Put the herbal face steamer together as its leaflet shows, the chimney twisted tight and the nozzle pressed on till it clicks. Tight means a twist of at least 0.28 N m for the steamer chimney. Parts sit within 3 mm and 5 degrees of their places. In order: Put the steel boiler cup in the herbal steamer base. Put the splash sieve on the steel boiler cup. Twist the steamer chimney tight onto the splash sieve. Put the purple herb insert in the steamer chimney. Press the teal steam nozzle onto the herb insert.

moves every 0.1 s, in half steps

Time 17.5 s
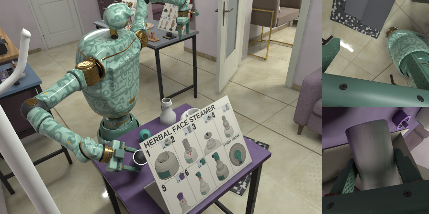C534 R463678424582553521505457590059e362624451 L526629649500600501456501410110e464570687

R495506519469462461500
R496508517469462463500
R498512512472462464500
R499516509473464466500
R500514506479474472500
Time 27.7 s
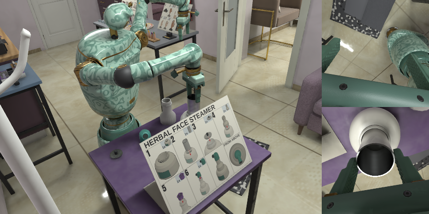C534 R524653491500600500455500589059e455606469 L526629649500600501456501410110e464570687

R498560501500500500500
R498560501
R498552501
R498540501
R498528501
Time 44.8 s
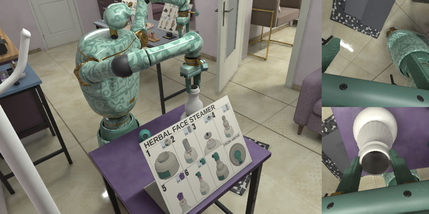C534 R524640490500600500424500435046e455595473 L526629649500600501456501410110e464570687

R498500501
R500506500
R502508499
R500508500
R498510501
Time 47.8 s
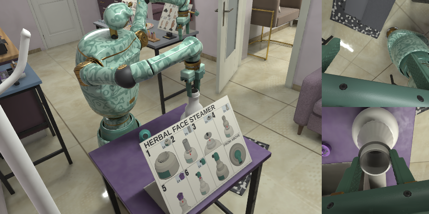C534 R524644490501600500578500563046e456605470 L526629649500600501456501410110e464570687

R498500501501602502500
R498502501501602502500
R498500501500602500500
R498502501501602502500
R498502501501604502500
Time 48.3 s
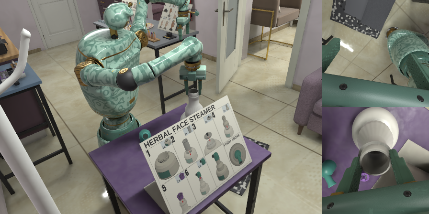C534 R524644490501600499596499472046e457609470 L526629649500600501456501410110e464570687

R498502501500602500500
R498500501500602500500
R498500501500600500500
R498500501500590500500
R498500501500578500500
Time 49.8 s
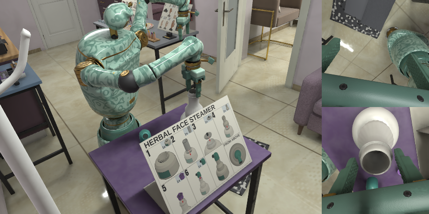C534 R524644490500600499558499419061e458611471 L526629649500600501456501410110e464570687

R500498500502396499500
R500498500502396499500
R497498499500394500500
R498498501499394498500
R498498501501394497500
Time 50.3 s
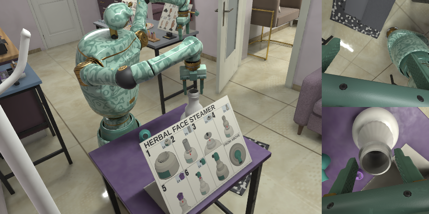C534 R524644491501600500600499505061e457606470 L526629649500600501456501410110e464570687

R500498500502394499500
R500500500500394500500
R500498500500396500500
R498498501500396500500
R498498501501394497500
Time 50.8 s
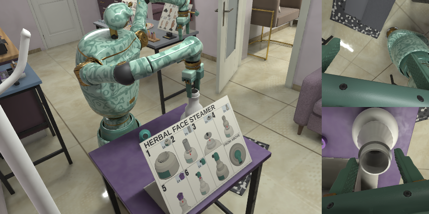C534 R524644491500600500551500586061e456602470 L526629649500600501456501410110e464570687

R498500501502394499500
R499498498500394500500
R500498500500394500500
R498498501500394500500
R498498501502396499500
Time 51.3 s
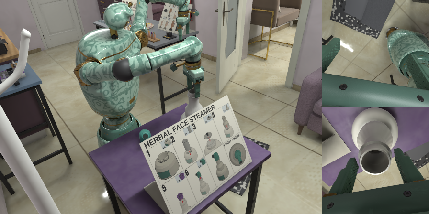C534 R524644491500600500455500589061e455598471 L526629649500600501456501410110e464570687

R498498501502398499500
R500500500500406500500
R500498500499424498460
R500498500501456497460
R497500499500484500460
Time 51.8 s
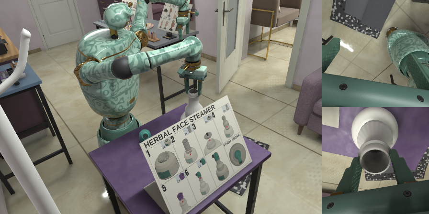C534 R524644491500600500410500543047e454596472 L526629649500600501456501410110e464570687

R497500499500498500490
R497502499500502500490
R497502499500502500490
hold
hold
R500502500
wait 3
R497506499500514500500
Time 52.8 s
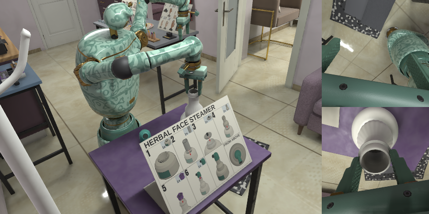C534 R524644491500600500410500543047e454596472 L526629649500600501456501410110e464570687

R497508499500540500500
R497512499500568500500
R500514500500588500500
R500514500501596502500
R498514501501598502500
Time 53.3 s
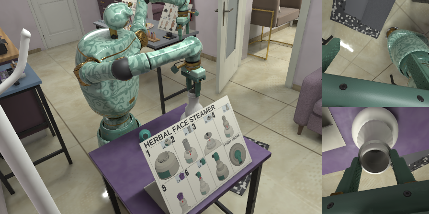C534 R524644490501600500452500588047e455598471 L526629649500600501456501410110e464570687

R498514501501602502500
R498514501501602502500
R498514501501600502500
R498514501501600502500
R498514501501600502500
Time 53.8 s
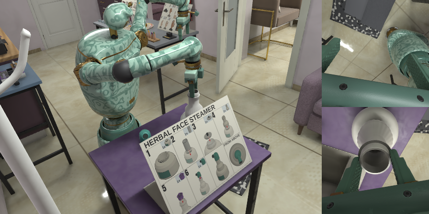C534 R524644490501600500533500594047e455600470 L526629649500600501456501410110e464570687

R498514501502602504500
R498514501502600504500
R499514503501600502500
R501514502501600502500
R501514502501600502500
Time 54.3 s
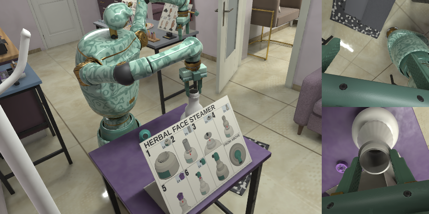C534 R524644490501600500598499521047e456602470 L526629649500600501456501410110e464570687

R501514502501602502500
R500514500501602502500
R500514500501600502500
R501514502501600502500
R500514500501594502500
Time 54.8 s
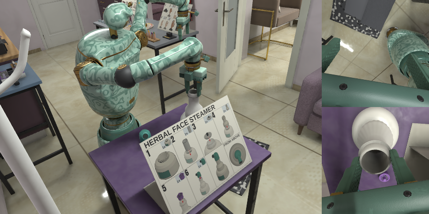C534 R524645490500600500575499434047e456606470 L526629649500600501456501410110e464570687

R500514500501586502500
R502514499501570502500
R502514499501556502500
R500516500501544502500
R500516500501534502500
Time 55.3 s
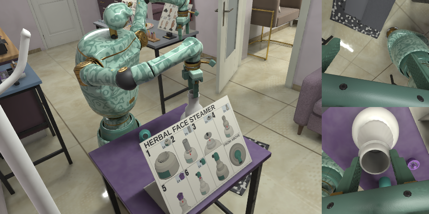C534 R523645490500600500525500403047e457608470 L526629649500600501456501410110e464570687

R502516499501522502500
R501516497501512502500
hold
hold
R502500499500502500516
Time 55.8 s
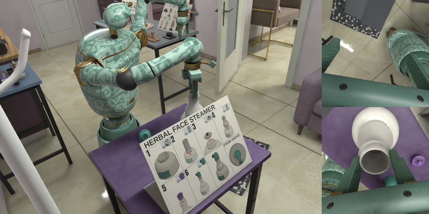C534 R523645490500600500517500401047e457608470 L526629649500600501456501410110e464570687

R501500497500504500500
hold
R496498502
hold
hold
hold
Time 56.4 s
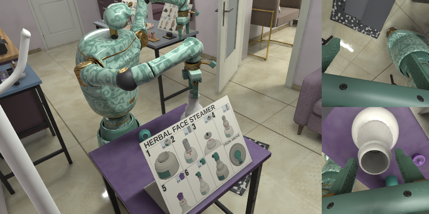C534 R524645490500600500515500401063e457608470 L526629649500600501456501410110e464570687

hold
hold
R500482500
R499464498498494501476
R489452489500466500500
R478456474500438500500
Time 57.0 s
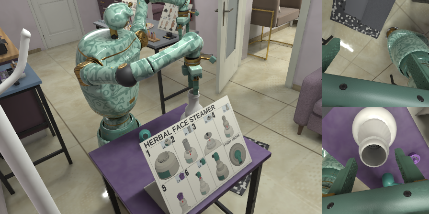C534 R523638489500600500526500403063e456603470 L526629649500600501456501410110e464570687

R464488455500430500500
R453528439501434502500
R450554437501442502500
R451560440500450500500
R452562442500450500500
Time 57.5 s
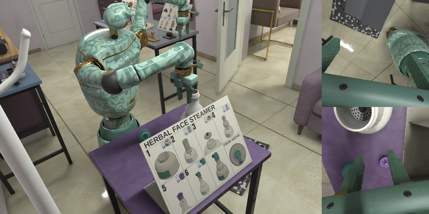C534 R511646474500600499575500434039e443606458 L526629649500600501456501410110e464570687

R454564443501450502500
R454566441501454502500
R454564443500458500500
R454566443500458500500
R456566447500458500500
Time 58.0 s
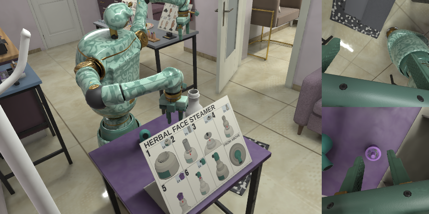C534 R499663459500600499596500472039e428615448 L526629649500600501456501410110e464570687

R460568452500454500500
R469564461502450499500
R482552477500460500500
R492536492500476500500
R497518499500488500500
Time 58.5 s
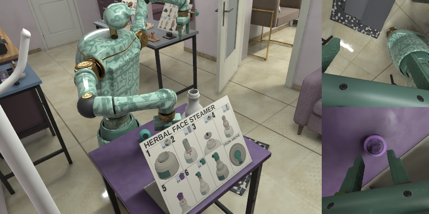C534 R492679450499600500600501509039e421621445 L526629649500600501456501410110e464570687

hold
hold
hold
R499520503500502500488
R499540503
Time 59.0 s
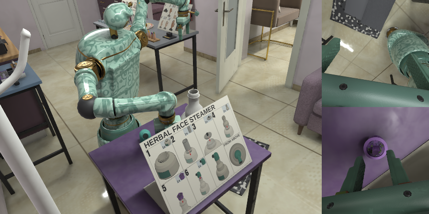C534 R492683451499600500600501510027e421622445 L526629649500600501456501410110e464570687

R500544500
R500536500
R498522501
R498508501
hold
hold
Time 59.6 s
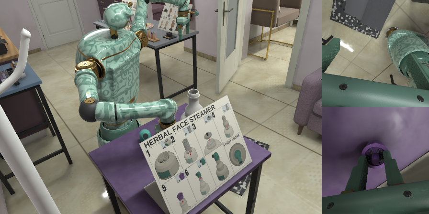C534 R492689450499600500600501510027e421626446 L526629649500600501456501410110e464570687

R500500500500500500473
hold
hold
hold
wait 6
R498480501
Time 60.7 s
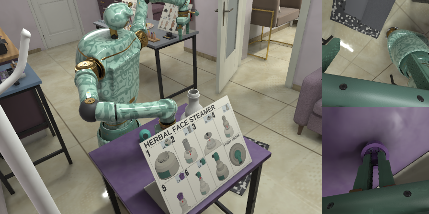C534 R492689450499600500600501510010e421626446 L526629649500600501456501410110e464570687

R498456501
R500426500
R500406500
R500396500
R501392502
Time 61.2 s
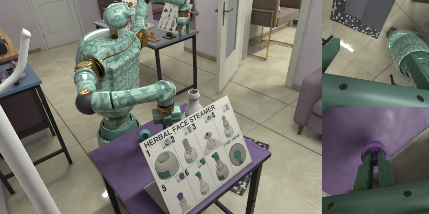C534 R492669450500600500600500510010e420617445 L526629649500600501456501410110e464570687

R502390506
R506392510
R516396524
R527408539
R540422555
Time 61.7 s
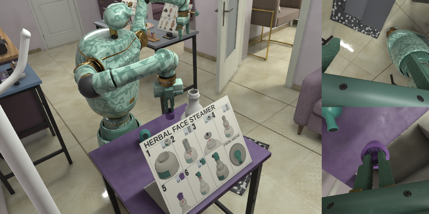C534 R497639457500600500600500510010e426602450 L526629649500600501456501410110e464570687

R551438565
R558454576
R562466580
R563472584
R563478584
